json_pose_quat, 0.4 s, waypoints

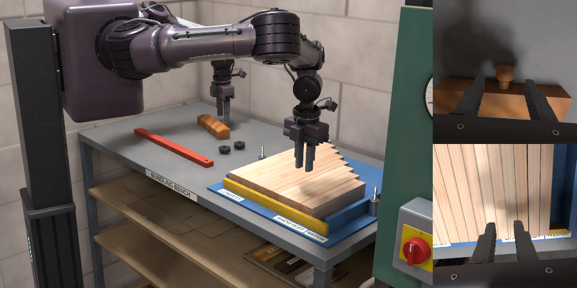R 502 -253 133, 0 0 -100, 26 -97 0, 22. L 608 424 62, 2 -1 -100, -4 -100 1, 50. Base. Camera -259 -1314 685, 41 84 -36, 90 -44 -1
{"right": {"position": [0.502, -0.253, 0.133], "rotation": [0.001, 0.991, 0.131, 0.000], "gripper": 0.022}, "left": {"position": [0.608, 0.424, 0.062], "rotation": [0.004, 1.000, -0.019, 0.011], "gripper": 0.050}, "base": [0.000, 0.000, 0.000]}

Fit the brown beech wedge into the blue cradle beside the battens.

{"right": {"position": [0.501, -0.253, 0.134], "rotation": [0.001, 0.991, 0.130, 0.001]}, "left": {"position": [0.616, 0.425, 0.018], "rotation": [0.002, 1.000, -0.018, 0.004]}}
